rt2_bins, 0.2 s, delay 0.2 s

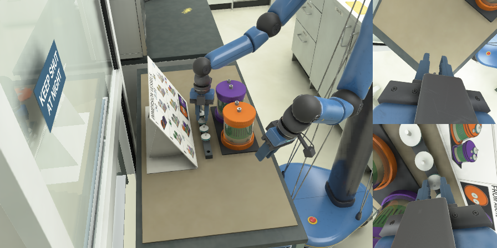R 629 32 62, 4 15 -99, 97 -25 0, 25. L 488 436 219, 38 -20 -90, -84 -48 -24, 25. Base. Camera 765 1216 1026, -4 -77 -64, -99 10 -5

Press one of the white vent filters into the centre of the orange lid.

0 128 128 128 128 128 128 255 128 128 128 128 128 128 188 128 128 128
